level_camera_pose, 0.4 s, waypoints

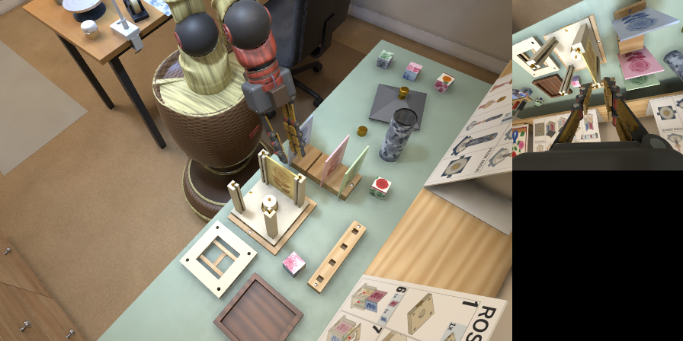R 16 629 423, 24 90 -37, 83 1 55, 26. Camera 848, -8 86 51, 100 9 0
R504657356524590463583501555026

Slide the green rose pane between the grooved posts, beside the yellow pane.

R519654357505589455599501514026
